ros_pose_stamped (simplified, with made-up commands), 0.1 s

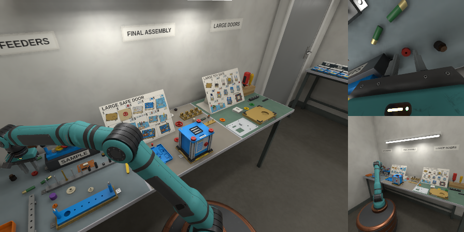R 826 495 43, 0 0 -100, 44 90 0, 36. Base. Camera -91 412 771, 57 -60 -56, -72 -69 1
pose: {position: {x: 0.8259, y: 0.4949, z: 0.0427}, orientation: {x: 0.227, y: 0.974, z: -0.001, w: 0.003}}
gripper: {position: 0.0364}
base: {forward: 0.0000, left: 0.0000, turn_left: 0.000}

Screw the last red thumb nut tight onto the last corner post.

pose: {position: {x: 0.8267, y: 0.4947, z: 0.0340}, orientation: {x: 0.227, y: 0.974, z: -0.001, w: 0.003}}
base: {forward: 0.0001, left: 0.0001, turn_left: 0.000}
